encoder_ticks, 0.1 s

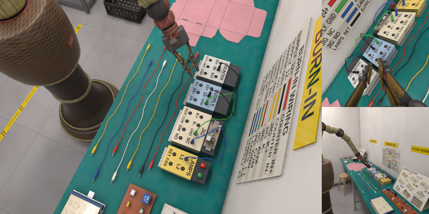R joints -2 25 71 51 -94 23 -18, 755 -83 133, 53 -38 -76, -84 -37 -40, 19. Torso joints 402. Base. Camera 711 -587 895, -8 38 -92, 99 11 -5
2025,2335,2856,2626,981,2315,1845,19,402,0,0,2048

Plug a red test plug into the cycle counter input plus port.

2002,2441,2629,2751,1259,2275,1689,19,402,0,0,2048
